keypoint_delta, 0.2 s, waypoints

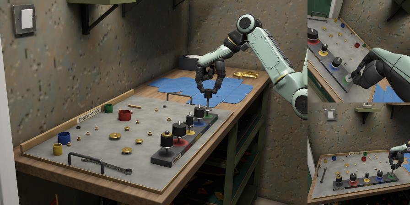R 205 378 1320, 0 100 0, -98 0 19, 11, tips 19 36 149, 21 78 150, 8 54 76, -14 51 67. Base. Camera 514, 0 31 95, 100 -1 0

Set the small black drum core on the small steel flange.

R501512499489500503510500499t501511497i501490497m500500500r500500500 B500500500
